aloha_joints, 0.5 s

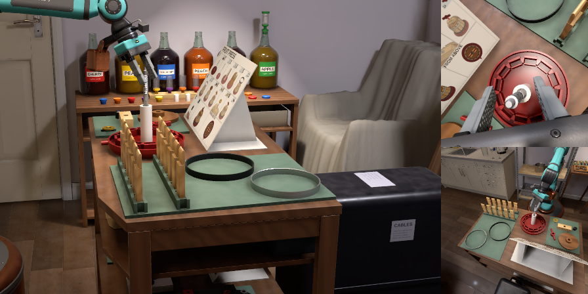R joints 14 -4 100 -14 59 -139, 682 -198 225, 36 -30 -88, -75 -66 -8, 52. Camera 155 -1996 594, 37 88 -30, 92 -39 1
[0.238, -0.069, 1.743, -0.240, 1.034, -2.435, 0.47]

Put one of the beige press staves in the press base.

[0.453, 0.104, 1.525, -0.050, 1.347, -2.171, 0.24]
